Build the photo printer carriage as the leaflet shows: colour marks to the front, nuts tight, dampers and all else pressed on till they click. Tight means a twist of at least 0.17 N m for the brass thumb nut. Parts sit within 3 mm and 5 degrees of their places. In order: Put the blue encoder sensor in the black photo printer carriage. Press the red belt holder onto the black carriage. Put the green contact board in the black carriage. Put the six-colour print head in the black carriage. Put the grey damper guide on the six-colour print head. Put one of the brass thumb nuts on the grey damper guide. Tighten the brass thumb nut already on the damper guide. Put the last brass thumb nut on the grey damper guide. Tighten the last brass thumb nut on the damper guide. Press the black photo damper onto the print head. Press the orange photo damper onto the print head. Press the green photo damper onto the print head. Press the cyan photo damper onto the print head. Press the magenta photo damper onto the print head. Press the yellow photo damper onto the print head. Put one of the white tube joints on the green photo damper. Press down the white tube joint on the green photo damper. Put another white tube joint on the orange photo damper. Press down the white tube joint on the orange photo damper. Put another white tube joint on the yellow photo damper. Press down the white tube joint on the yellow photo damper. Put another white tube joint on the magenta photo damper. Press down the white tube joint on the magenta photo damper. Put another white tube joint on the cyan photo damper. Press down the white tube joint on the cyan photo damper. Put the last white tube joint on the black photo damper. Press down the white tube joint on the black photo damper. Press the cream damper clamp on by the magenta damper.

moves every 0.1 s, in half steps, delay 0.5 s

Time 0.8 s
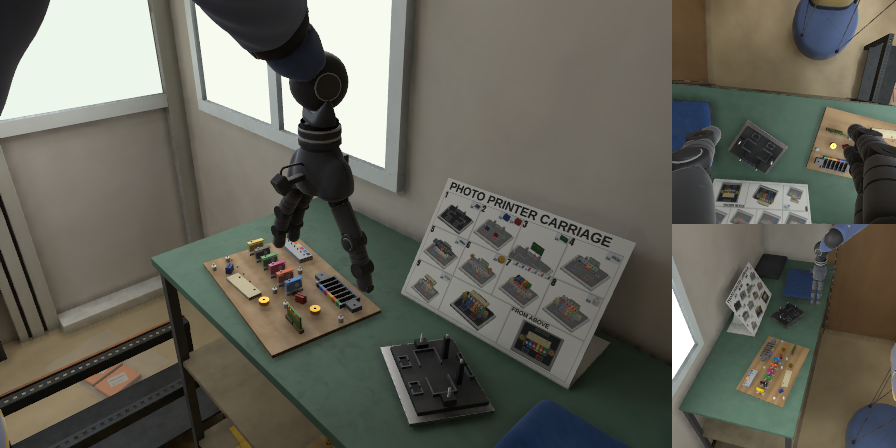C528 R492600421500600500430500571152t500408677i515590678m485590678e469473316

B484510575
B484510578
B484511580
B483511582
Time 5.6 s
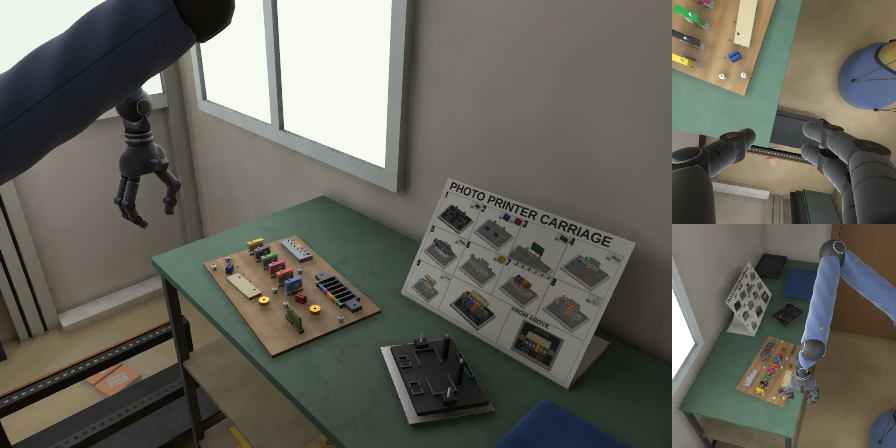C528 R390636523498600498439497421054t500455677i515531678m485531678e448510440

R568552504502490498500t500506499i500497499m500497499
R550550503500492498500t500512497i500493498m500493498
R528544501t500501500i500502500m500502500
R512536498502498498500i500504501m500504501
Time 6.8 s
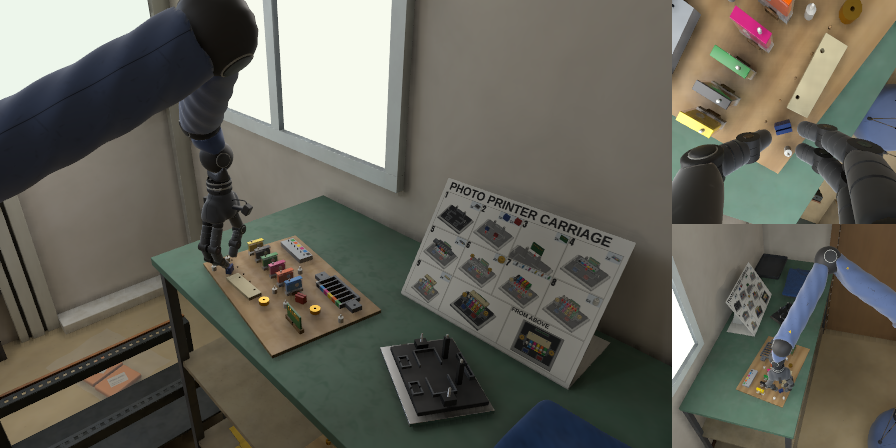C528 R428666527499600497456497410030t500473676i515526678m485526678e455521439

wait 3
R498512500500502500500
R498526500502504500500
R498528498
R500518498
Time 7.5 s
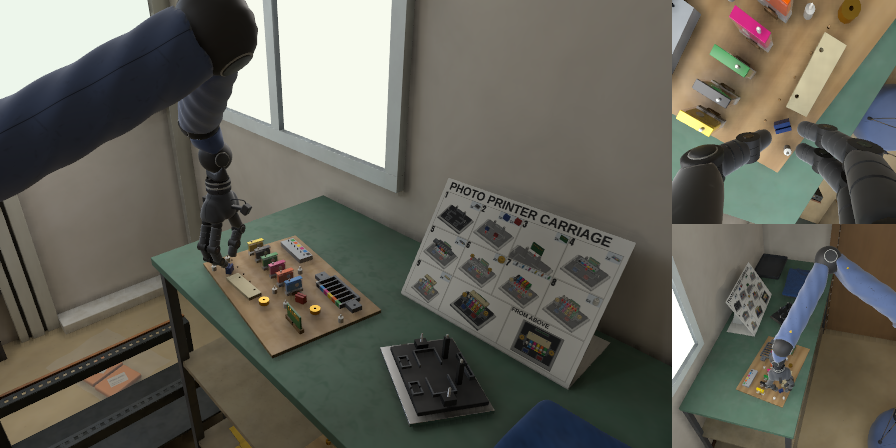C528 R428666527499600497455497411031t500473676i515526678m485526678e455521439

R500508496
hold
R498496498
hold
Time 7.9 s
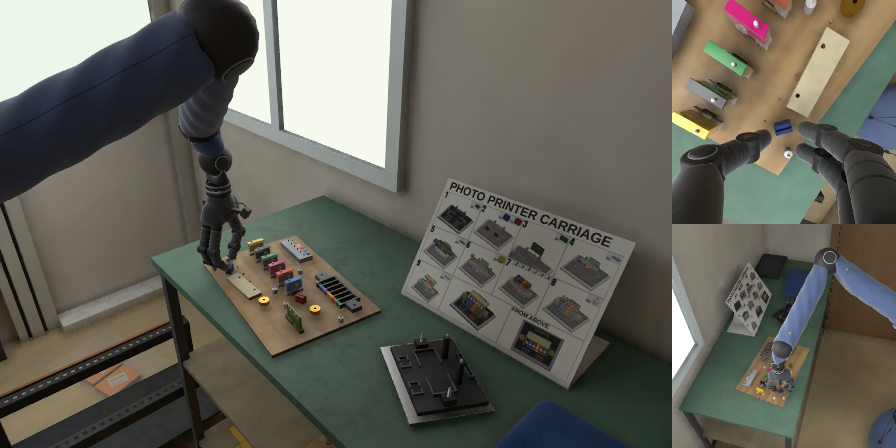C528 R427669527498600497454497411031t500473676i515526678m485526678e456524440

Rt500503500i500496500m500496500
Rt500504500
Rt500504500i500495500m500495500
Rt500504500i500495500m500495500
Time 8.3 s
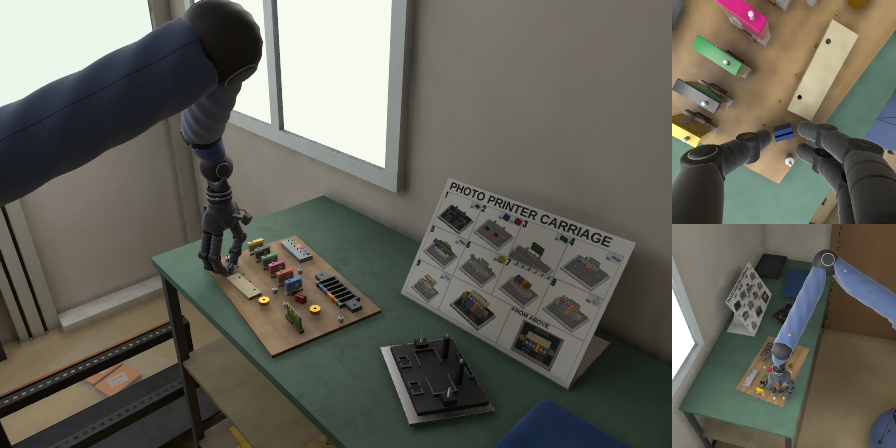C528 R428672527499600498454498411031t500473676i515526678m485526678e456525441

Rt500504500i500495500m500495500
Rt500501500i500499500m500499500
Rt500507497i500495498m500496498
Rt500514494i500489495m500490496
Rt500519492i500484494m500487495
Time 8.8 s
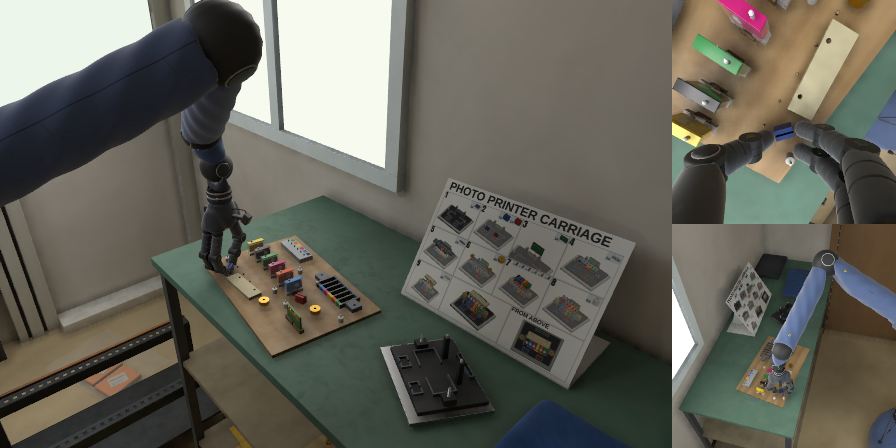C528 R427672527499600498454498411023t500477676i515522678m485522678e456525441

Ri500483493m500489496
Ri500480493m500493498
Rt500513495i500478492
Rt500511496i500481494m500500501
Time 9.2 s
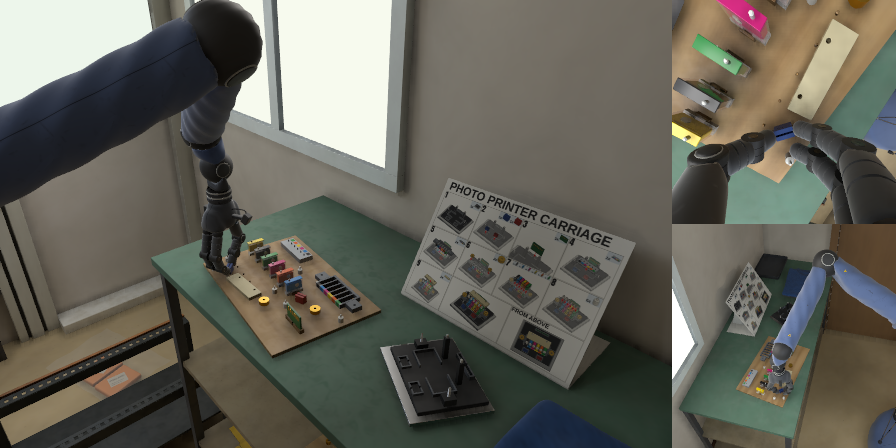C528 R427672527499600498454498411017t500479676i515520678m485518677e456525441

R500494496t500509497i500483494m500503501
R506478492t500507498i500485495m500504502
R516462484t500506498i500486496m500505502
R535458469498498500500t500505498i500487496m500504502
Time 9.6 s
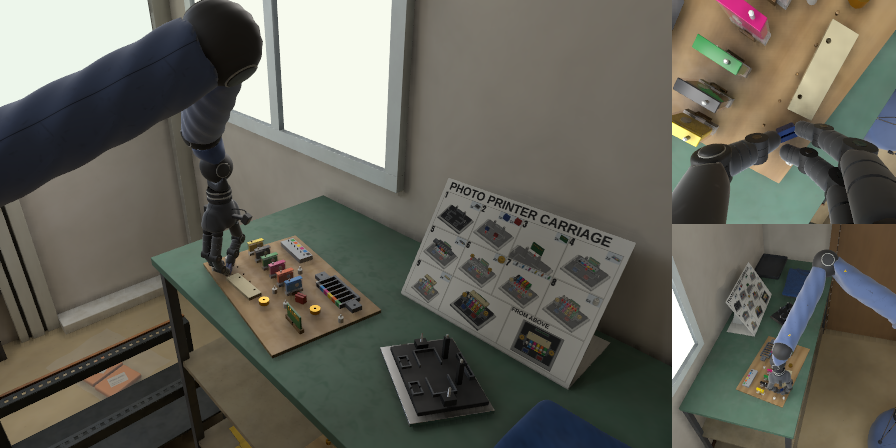C528 R427672527499600498454498411006t500485674i515522678m485505673e456525441

R553464452498496500500t500504498i500489496m500504501
R572470438498494500500t500504499m500503501
R584472428496494500500t500504499i500488496
R588476425496494498500t500506498i500488496
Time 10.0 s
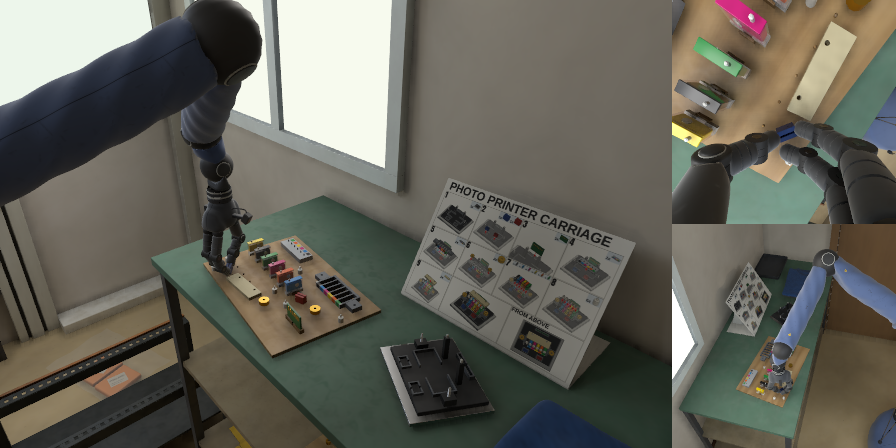C528 R428671527499600498454498411008t500484675i515522679m485506674e456524440

R592480423496494498500t500507497m500499500
R590482423496494498500t500508497
R592484423498494498500
R592486423498492498500
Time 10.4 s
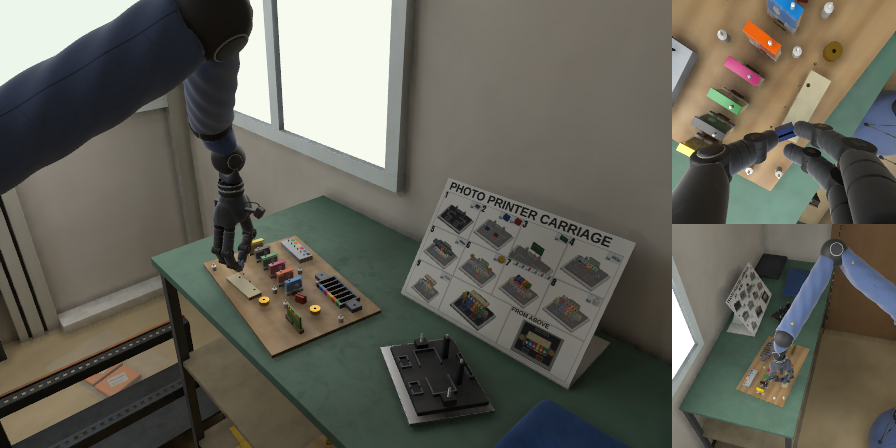C528 R439664517499600497456497410012t500482676i515521678m485511675e455513430

R592488421496492498500
R592488421496494498500
R590490423496494498500t500506498m500501500
R592492423496494498500i500489497
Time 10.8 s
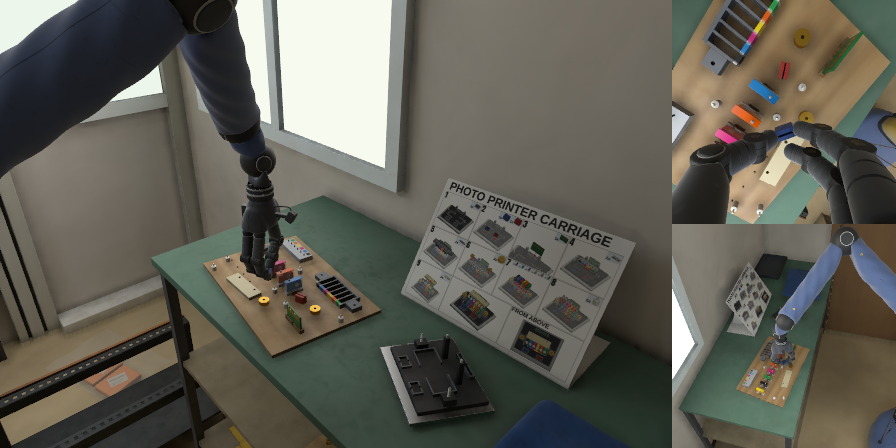C528 R459660501500600494460495408012t500481676i515520678m485511676e453504419

R590494421496494498500
R592496423498494498500
R590498423498494498500
R590500423498494496500
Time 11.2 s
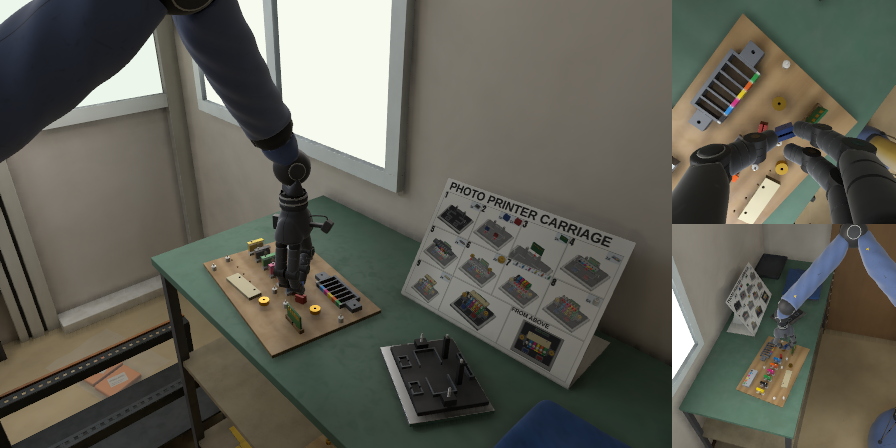C528 R480658483501600492465493406011t500481676i515520678m485510676e451498410

R586502426496494496500
R578504432496494498500t500506498e518526501
R572508440498494498500i500490496
R560514448
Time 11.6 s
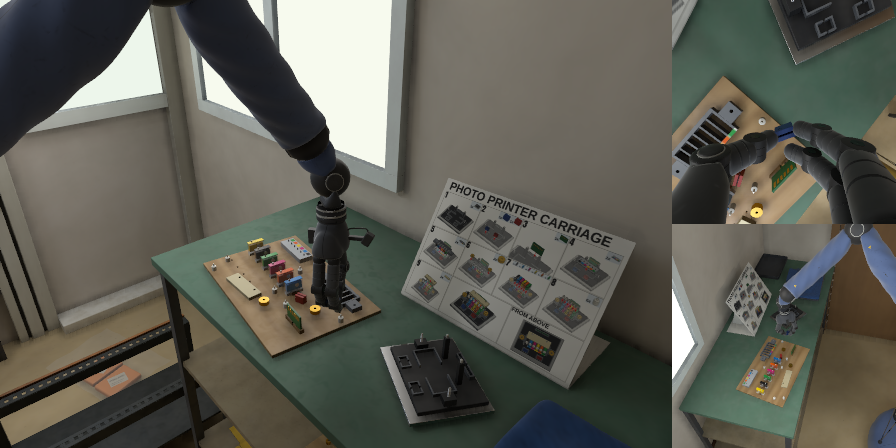C528 R500657466502600490470491405012t500481676i515520678m485511676e451495405

R545520459498498496500t500505498
R525526477
R508528492
R500518498t500508498i500489497
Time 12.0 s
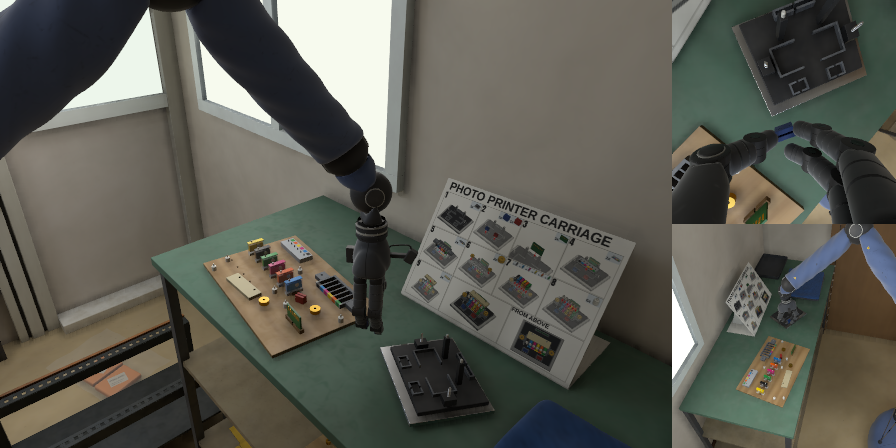C528 R519658450503599488474490404012t500481676i515520678m485511676e452497402

Rt500508497i500489496m500499499
Rm500499500
Ri500489496
hold
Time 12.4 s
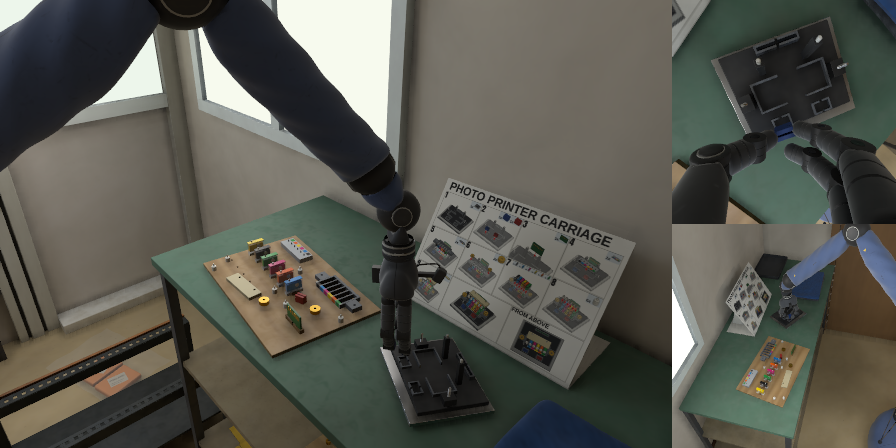C528 R530663442505599488476489404012t500481676i515520678m485511676e455502402

R498498500t500506498
R498498502i500490496m500501500
R498498502i500490497
Rt500505498
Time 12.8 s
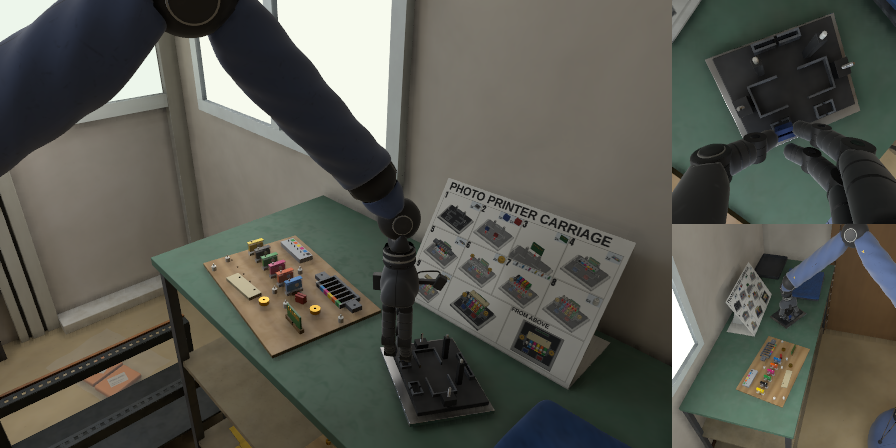C528 R530666441505599487476489404011t500481676i515520678m485511675e456503403

hold
hold
R498504498504494502500
R498512496508490504500
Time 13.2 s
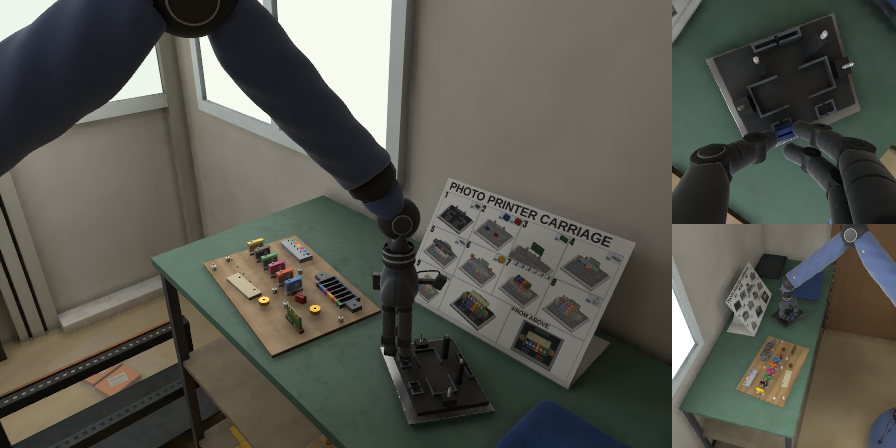C528 R530666442505599487476489404012t500481676i515520678m485511676e456503403

R498512496
R498508498502498500500
R498506500
R498504500
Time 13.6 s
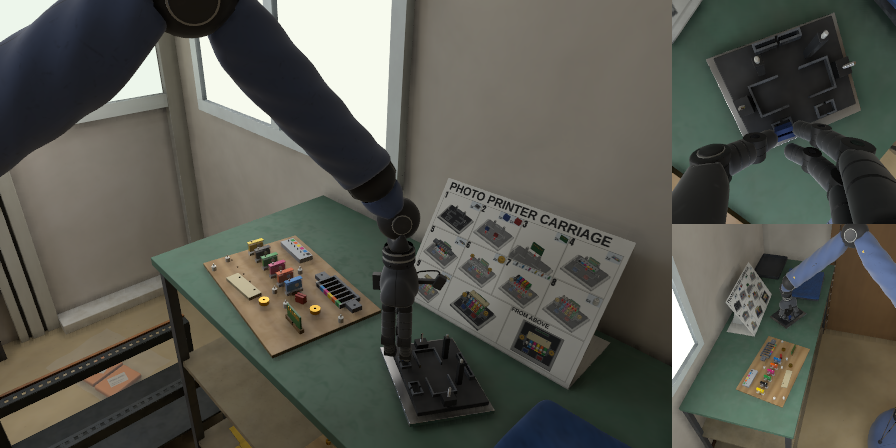C528 R530666442505599488476489403012t500481676i515520678m485511676e456503403

R498502500
R496502500
Rt500507498i500489496
hold
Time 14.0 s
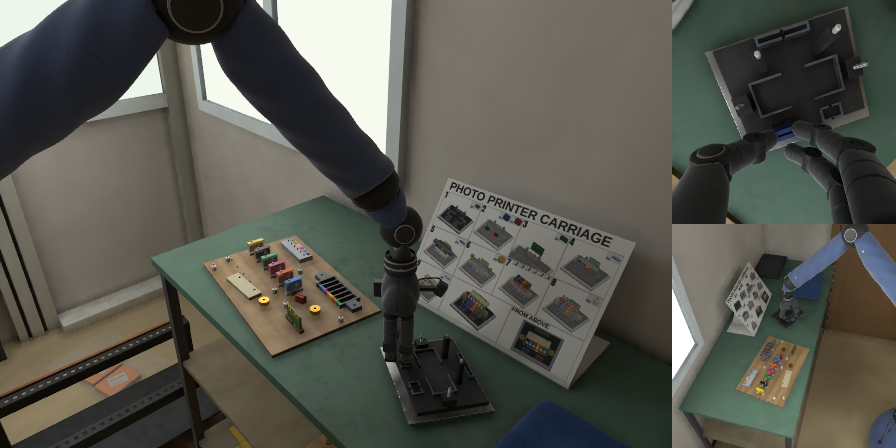C528 R530669441504600491481492402012t500481676i515520678m485511676e458505401

hold
Rt500503499i500494498
Rt500499500i500499500
Rt500498500i500501500m500502500
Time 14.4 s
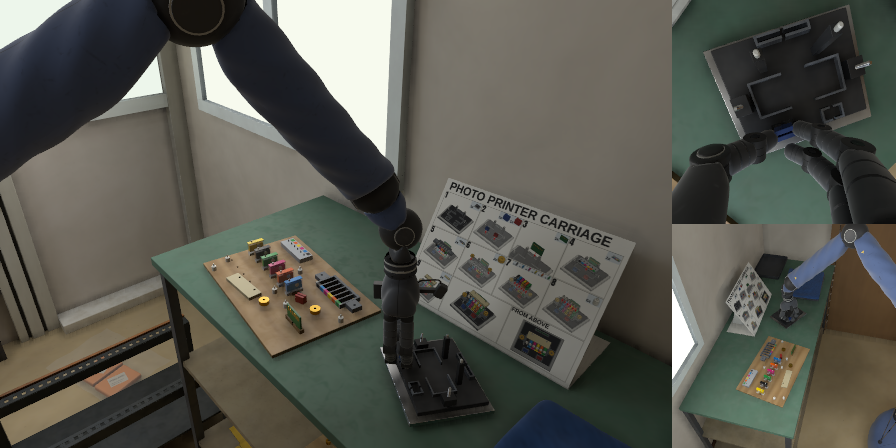C528 R530670441504600491481492402012t500481676i515520678m485511676e458505401

Rt500497500i500503500m500503500
Rt500496500i500504500m500505500
hold
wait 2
R498486500t500499500
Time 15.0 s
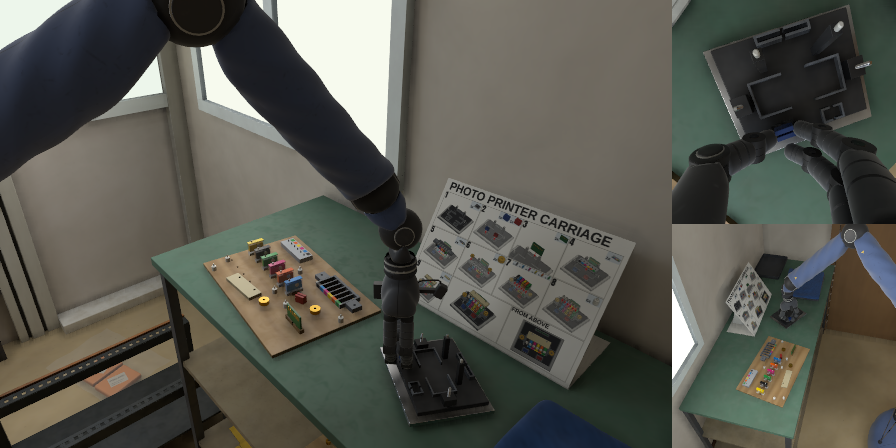C528 R530670441504600491481492402014t500480676i515521679m485512676e458505401

R500466500
R498460510506500502500i500499499m500504501
R497474530514500506500m500506501
R497492532516500508500m500506502
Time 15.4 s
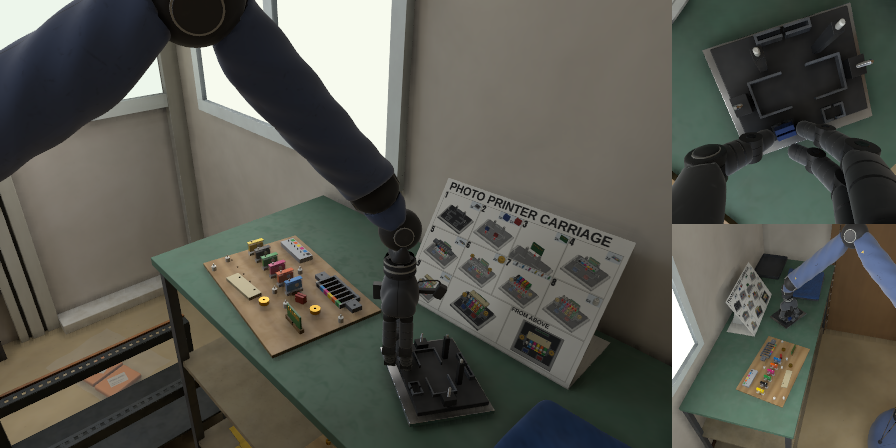C528 R530671441504600491481492402022t500476676i515525679m485516676e458506401

R500504516t500499500
R500510504m500502501
R496516502
R496512500e516526500
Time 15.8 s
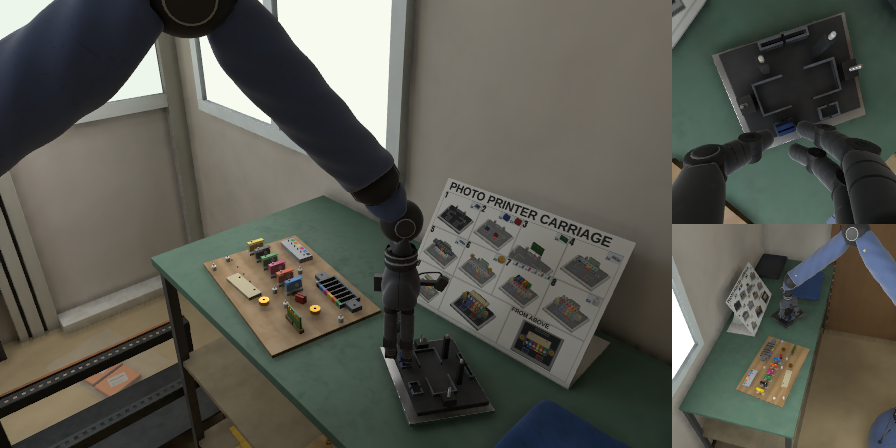C528 R530665442503600493481494402023t500476676i515525678m485517676e456502399

Re516524500
Ri500502502
hold
Ri500502503
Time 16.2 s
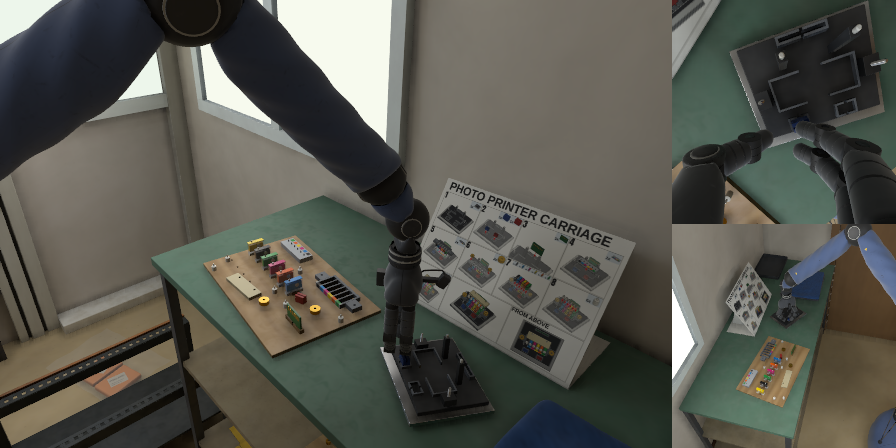C528 R530666447500600500481500402026t500475676i515524678m485523678e458505396

R496498502t500503500i500499502m500497500
R494478504
R482464513502506500500t500502500i500499500m500499500
R463454529502514500500t500508498i500494498m500494499
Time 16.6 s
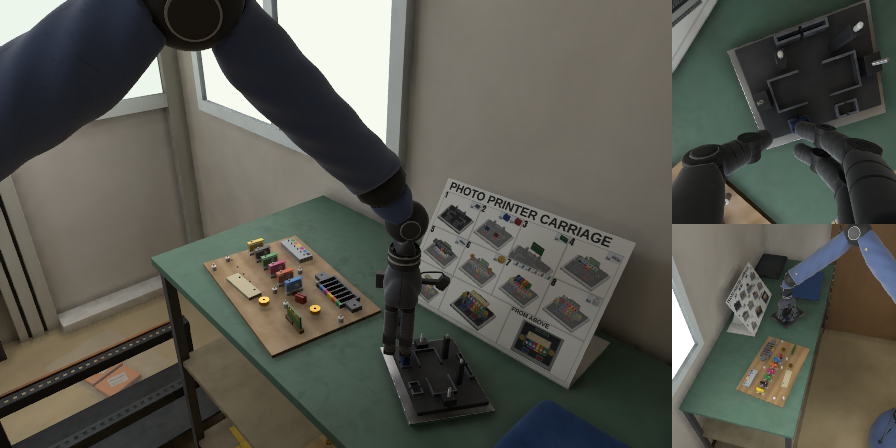C528 R530667446500600499481499402026t500475676i515523676m485523678e459506395

R443458548500522500500t500514495i500489496m500489497
R426470562498530502500t500501500i500498500m500499500
R420480572498534502500t500494503i500503502m500504502
R416488576498534502500m500506502
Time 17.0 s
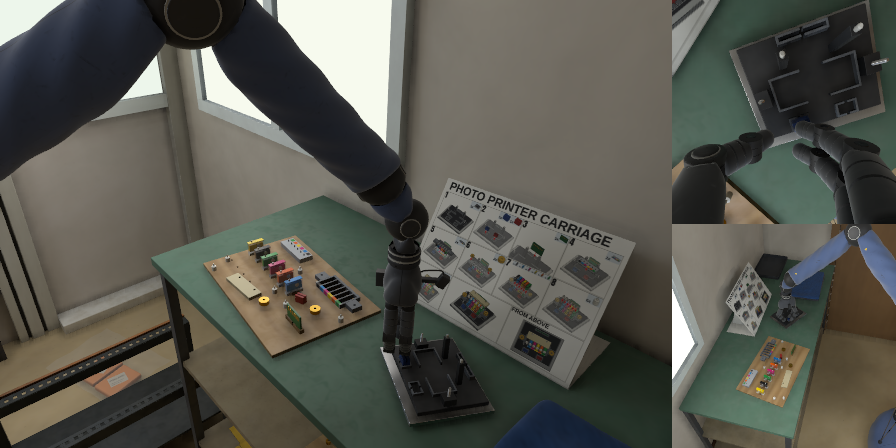C528 R530665447500600499481499402023t500477676i515523678m485521678e458505395

R414492576498534502500t500496501i500503501
R414494576498536502500
R414498576498536502500m500501500
R416504574498534502500e519538533
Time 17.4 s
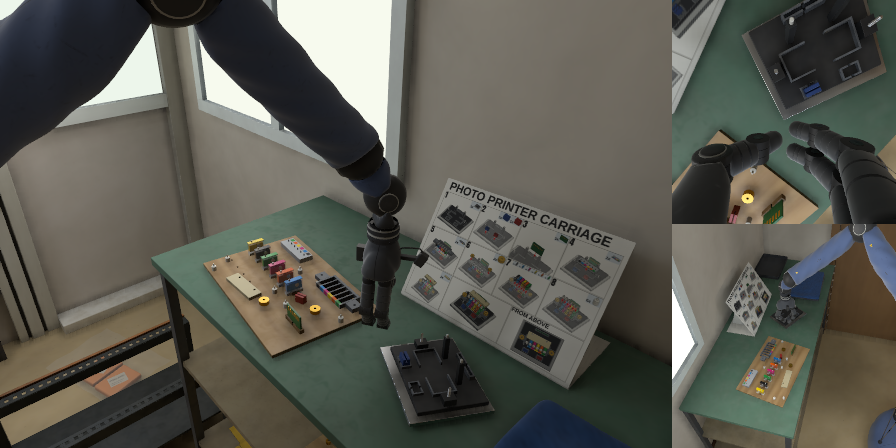C528 R519657457500600500465499406006t500486673i515515676m485514676e455499394

R422508568500530502500
R430512560500528502500
R441516550500524502500
R451522541500520502500
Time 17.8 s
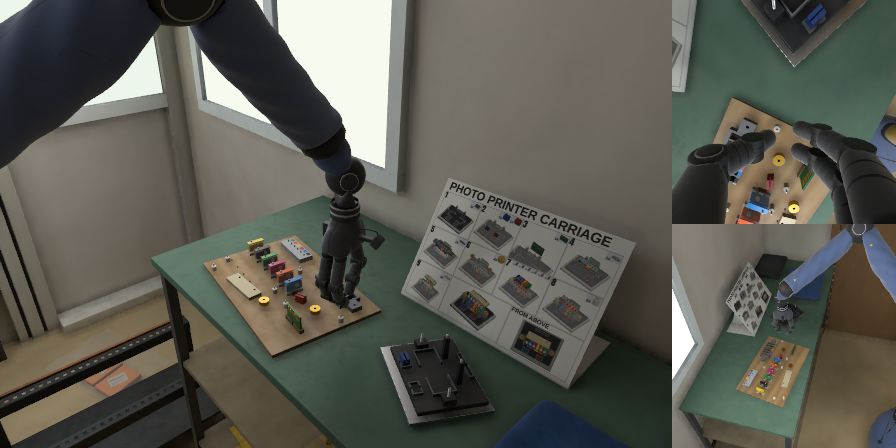C528 R500655474499600498441498419019t500478676i515520678m485520678e455500397

R465526527500512500500
R482530513500504500500
R492524504
hold
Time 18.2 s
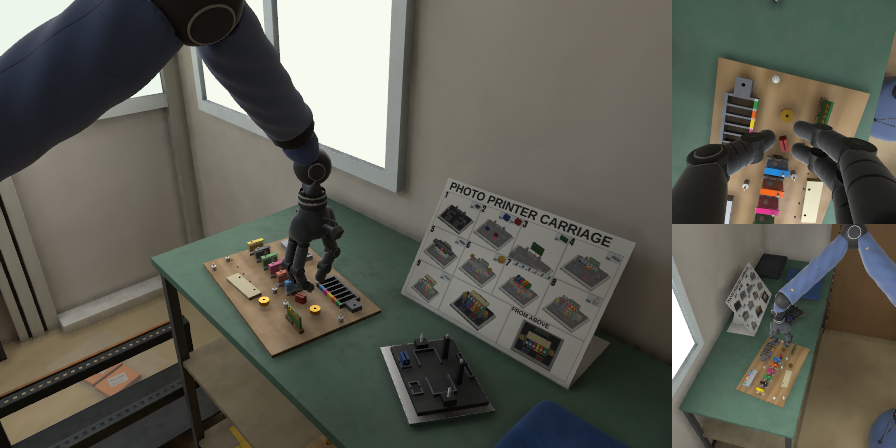C528 R484657489497600498424497435020t500478676i515520678m485520678e458506403

hold
hold
hold
R500498498
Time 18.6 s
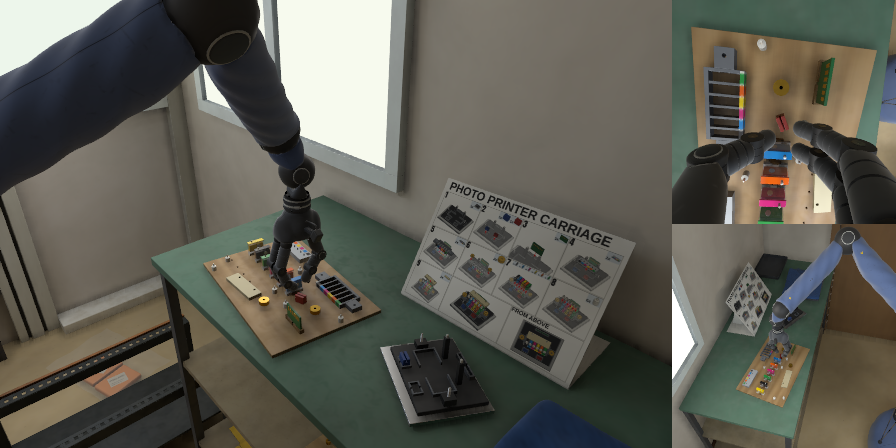C528 R476664496497600498418496443020t500478676i515521678m485521678e461512408

R500498496
R500496496
hold
hold
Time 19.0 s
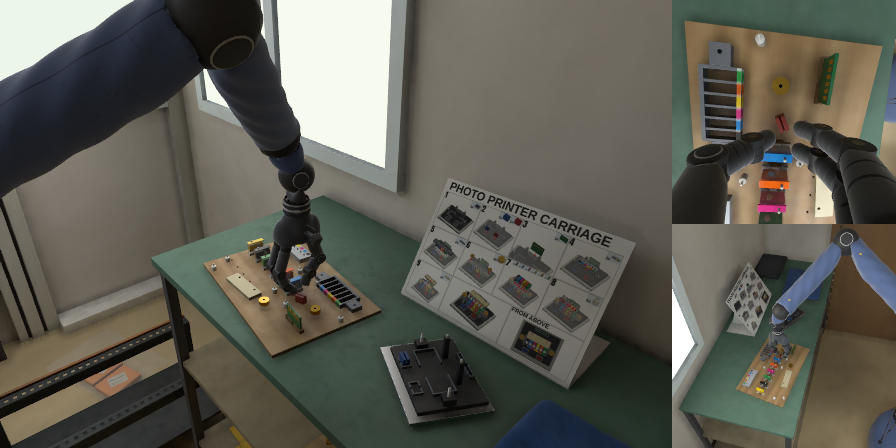C528 R476665496496600498418496443020t500478676i515521678m485521678e461513409

hold
R500514498500504502500
R502530498500508502500
R502532498
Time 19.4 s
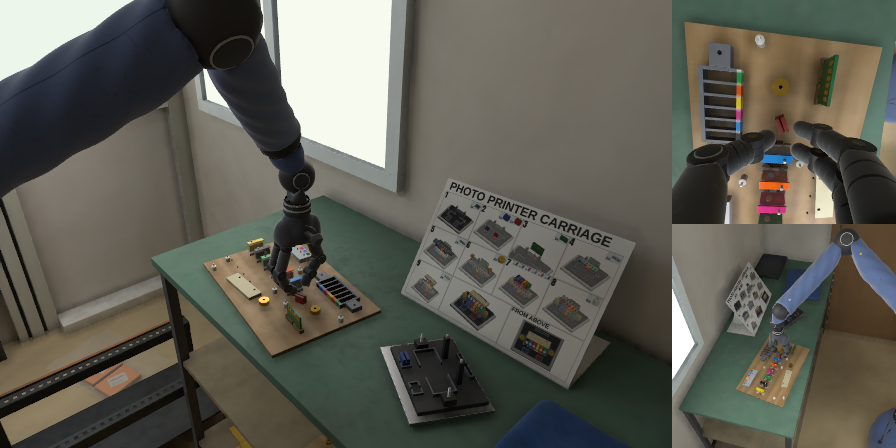C528 R476665495496600498418496443020t500478676i515521678m485521678e461513409

R500524498
R496510498
R496500498
hold
